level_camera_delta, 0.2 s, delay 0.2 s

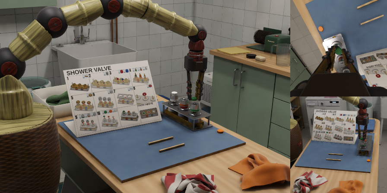R 222 591 1751, -1 100 -1, -97 -1 -25, 26. Base. Camera 755, 0 32 95, 100 -1 0

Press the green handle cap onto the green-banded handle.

R506507506501500499490
